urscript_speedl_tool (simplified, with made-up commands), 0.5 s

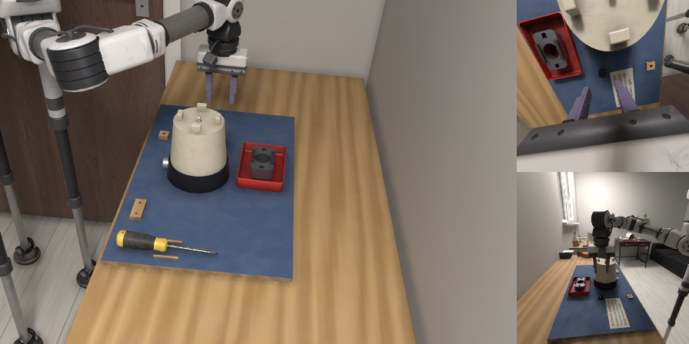R -39 665 1138, -1 100 -1, -100 -1 6, 44. Base. Camera 827, 5 61 79, 100 -8 0

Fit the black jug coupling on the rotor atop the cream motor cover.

speedl(in_tool([-0.030, -0.007, 0.188, 0.00, 0.00, 0.00]), a=5)
rq_move(153)
set_base([0.000, 0.000, 0.000])
